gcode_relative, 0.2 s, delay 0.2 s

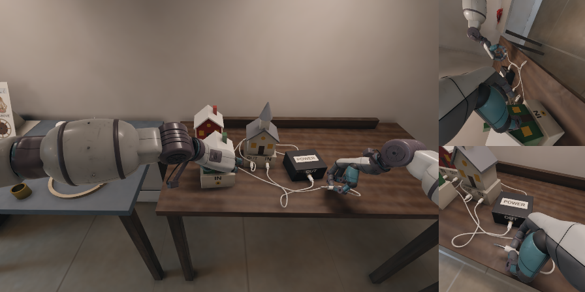R 597 -467 73, -28 40 -87, 95 -3 -32, 0, tips 25 43 133, 27 69 136, 9 56 79. L 645 -47 179, 61 -5 -79, 14 99 5, 50, tips 22 -23 153, 29 -93 154, 6 -94 154. Base. Camera 136 -7 701, 76 -6 -64, -8 -100 0

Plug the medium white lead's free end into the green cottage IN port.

T1 G91 G1 X3.7 Y31.8 Z-1.5 A0.0 B1.9 C-8.2 S0.0
T2 G91 G1 X6.4 Y0.0 Z10.3 A1.0 B3.1 C-1.1 S51.5
